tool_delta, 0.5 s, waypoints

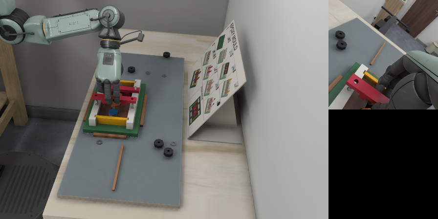R -120 778 1000, 1 100 3, -6 3 -100, 18, tips 20 37 149, 31 74 150, 8 73 150, -13 51 67. Base. Camera 892, 4 64 77, 100 -7 0

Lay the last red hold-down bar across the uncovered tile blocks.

R500500513499501498485t501510498i498495498m500494498r500500500 B500500500
